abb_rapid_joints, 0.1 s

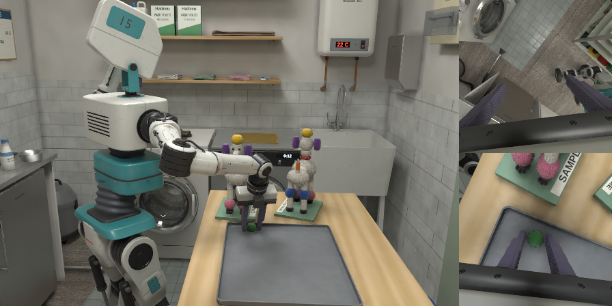R joints 94 122 -110 119 -82 68 -65, 241 -466 23, 18 29 -94, 85 -53 0, 43. L joints 154 -6 113 74 27 99 120, 350 476 437, 0 0 -100, 0 -100 0, 128. Torso joints 390. Base. Camera -689 -1346 621, 66 71 -25, 73 -68 1
T_ROB_R: MoveAbsJ [94.4,121.7,-109.7,119.1,-81.6,67.9,-64.8], vmax, fine, tool0;
T_ROB_R: g_MoveTo 42.6;
T_ROB_L: MoveAbsJ [153.8,-5.9,113.0,73.9,26.7,99.3,120.3], vmax, fine, tool0;
T_ROB_L: g_MoveTo 128.0;
Set_torso [390.2];
Set_base [0.0,0.0,0.0];

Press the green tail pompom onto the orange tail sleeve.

T_ROB_R: g_MoveTo 18.6;
Set_base [-0.2,0.0,0.0];
